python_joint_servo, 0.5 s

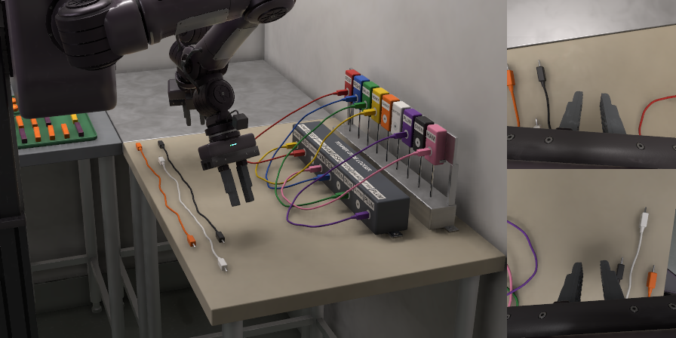R joints 102 3 -128 112 -79 -2 90, 360 -134 81, 12 -46 -88, -96 -27 0, 23. L joints 105 47 -134 121 -76 -25 58, 393 315 87, 18 39 -90, 96 -28 6, 23. Torso joints 804. Base. Camera -128 -1575 812, 31 86 -40, 94 -33 0
right.servo_j([1.772, 0.045, -2.237, 1.955, -1.384, -0.043, 1.576])
right.gripper.move(0.023)
left.servo_j([1.835, 0.813, -2.341, 2.119, -1.319, -0.436, 1.018])
left.gripper.move(0.023)
torso.move(0.804)
base.move(0.000, 0.000, 0.000)

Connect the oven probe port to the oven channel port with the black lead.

right.servo_j([1.785, -0.049, -2.309, 1.963, -1.262, 0.107, 1.905])
left.servo_j([1.776, 0.902, -2.424, 2.142, -1.378, -0.444, 1.246])
